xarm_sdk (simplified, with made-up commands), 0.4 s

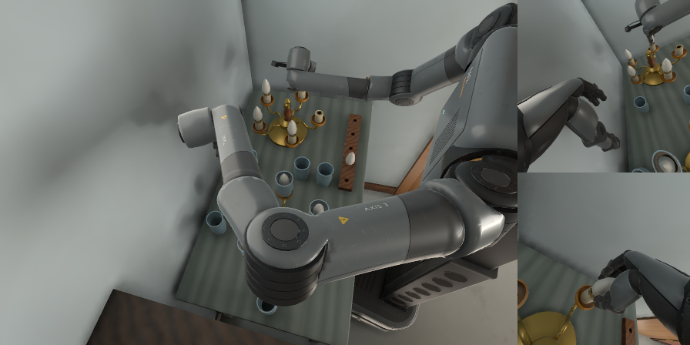R 580 -364 176, 0 0 -100, 5 -100 0, 28, tips 16 24 123, 26 70 125, 6 67 124, -13 42 57. L 630 136 364, 0 0 -100, -62 78 0, 76, tips 16 0 124, 28 -93 125, 6 -93 125, -13 -40 67. Base. Camera 252 500 1018, 30 -42 -86, -89 -46 -8
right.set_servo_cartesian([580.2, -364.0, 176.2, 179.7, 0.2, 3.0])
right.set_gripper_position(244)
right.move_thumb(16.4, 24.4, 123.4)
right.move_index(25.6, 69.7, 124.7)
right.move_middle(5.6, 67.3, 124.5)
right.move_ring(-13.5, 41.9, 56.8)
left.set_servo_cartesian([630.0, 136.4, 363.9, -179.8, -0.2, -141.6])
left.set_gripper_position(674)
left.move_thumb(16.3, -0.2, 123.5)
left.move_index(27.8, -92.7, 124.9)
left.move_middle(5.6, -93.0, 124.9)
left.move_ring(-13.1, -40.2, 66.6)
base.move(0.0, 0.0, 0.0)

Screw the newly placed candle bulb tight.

right.set_servo_cartesian([580.4, -364.0, 176.0, 179.7, 0.2, 19.3])
right.set_gripper_position(303)
right.move_thumb(16.1, 21.7, 123.4)
right.move_index(25.7, 73.9, 124.6)
right.move_middle(5.6, 71.5, 124.4)
right.move_ring(-13.3, 41.1, 57.5)
left.set_servo_cartesian([630.2, 136.1, 363.8, -179.8, -0.2, -141.6])
left.set_gripper_position(672)
left.move_thumb(16.5, -0.3, 123.5)
left.move_index(27.8, -92.4, 124.8)
left.move_middle(5.6, -92.5, 124.9)
left.move_ring(-13.3, -39.9, 66.2)
